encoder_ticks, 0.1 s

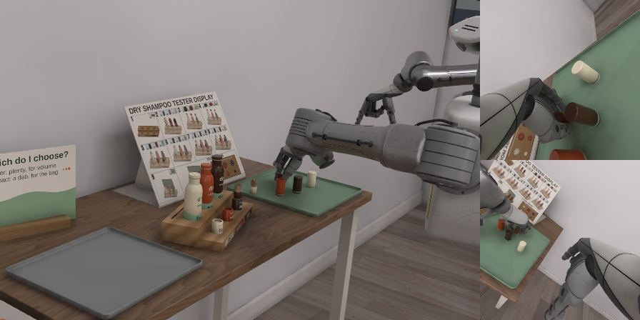R joints 94 135 -99 139 78 -50 38, 399 -553 1054, 0 0 -100, 99 -15 0, 73, tips 9 -10 133, 16 112 134, 6 47 81, -11 44 71. L joints 93 -9 -98 60 48 -42 46, 634 -362 870, 36 9 -93, -44 90 -8, 31, tips 15 -27 134, 25 -74 136, 6 -75 135, -11 -44 71. Torso joints 679. Base. Camera -22 1462 1497, 39 -88 -28, -90 -42 7
3113,3579,922,3625,2937,1479,2483,73,9,-10,133,16,112,134,6,47,81,-11,44,71,3102,1949,935,2732,2591,1574,2572,31,15,-27,134,25,-74,136,6,-75,135,-11,-44,71,679,0,0,2048

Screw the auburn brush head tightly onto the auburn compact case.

3112,3578,919,3626,2933,1482,2484,73,8,-10,133,16,112,135,7,46,81,-11,44,71,3102,1949,931,2731,2590,1577,2576,31,15,-27,134,25,-74,135,6,-75,135,-11,-44,71,680,0,0,2048
